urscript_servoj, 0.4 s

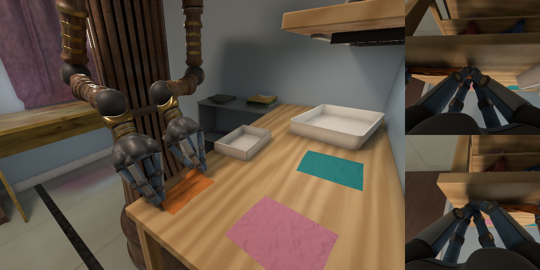R joints -8 -31 16 118 12 -53 -53, 456 -332 831, 57 -1 -82, 57 72 39, 0, tips 0 -8 183, 13 -4 181, 1 9 183, -11 1 183. L joints -71 -2 8 96 -31 -78 20, 452 -152 832, 57 0 -82, -59 70 -41, 1, tips 0 8 183, 12 0 184, -2 -13 183, -10 -1 184. Torso joints 546. Base. Camera 825 -540 1178, -62 68 -40, 75 66 -4
servoj([-0.1401, -0.5447, 0.2777, 2.0605, 0.2046, -0.9298, -0.9311]) # right
rq_move(255) # right
set_thumb([0.000, -0.008, 0.183]) # right
set_index([0.013, -0.004, 0.181]) # right
set_middle([0.001, 0.009, 0.183]) # right
set_ring([-0.011, 0.001, 0.183]) # right
servoj([-1.2326, -0.0274, 0.1477, 1.6706, -0.5405, -1.3609, 0.3533]) # left
rq_move(253) # left
set_thumb([0.000, 0.008, 0.183]) # left
set_index([0.012, 0.000, 0.184]) # left
set_middle([-0.002, -0.013, 0.183]) # left
set_ring([-0.010, -0.001, 0.184]) # left
set_torso([0.546])
set_base([0.000, 0.000, 0.0000])

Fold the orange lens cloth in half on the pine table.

servoj([-0.1439, -0.5450, 0.2942, 2.0605, 0.2198, -0.9324, -0.9439]) # right
rq_move(207) # right
set_thumb([0.000, -0.027, 0.178]) # right
set_index([0.027, 0.000, 0.179]) # right
set_middle([0.000, 0.030, 0.178]) # right
set_ring([-0.026, 0.000, 0.179]) # right
servoj([-1.2304, -0.0406, 0.1473, 1.6879, -0.5382, -1.3647, 0.3496]) # left
rq_move(212) # left
set_thumb([0.000, 0.025, 0.179]) # left
set_index([0.027, 0.000, 0.178]) # left
set_middle([0.000, -0.027, 0.178]) # left
set_ring([-0.028, 0.000, 0.180]) # left
set_base([0.000, 0.000, -0.0002])
